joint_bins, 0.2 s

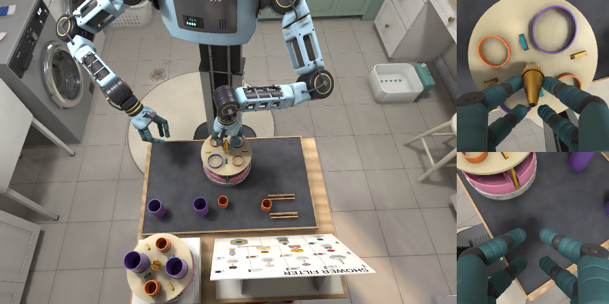R joints 24 61 -49 122 68 -57 68, 403 -138 167, 19 49 -85, 93 -36 0, 14, tips 19 -15 131, 19 15 131, -19 15 131, -19 -15 131. L joints 41 34 -59 115 53 -104 147, 387 105 179, 0 0 -100, -15 -99 0, 18, tips 18 17 132, 19 -17 132, -19 -14 131, -19 13 131. Torso joints 882. Base. Camera 886 197 1034, -47 -8 -88, -15 99 -1

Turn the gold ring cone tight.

128 128 128 128 128 128 128 32 128 128 128 128 128 128 128 128 128 128 128 128 132 131 124 128 131 131 100 2 128 121 125 128 138 123 128 138 123 128 118 123 128 128 128 128
